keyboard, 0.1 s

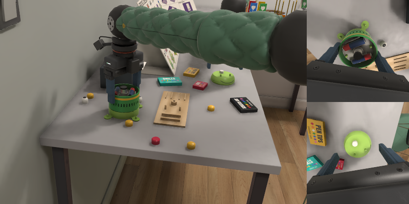R 281 412 1140, 0 100 0, 100 0 3, 108. L -67 413 868, 0 100 0, 66 0 75, 89. Camera 474, 2 45 89, 100 -4 0

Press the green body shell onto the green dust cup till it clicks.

L> f3 x10
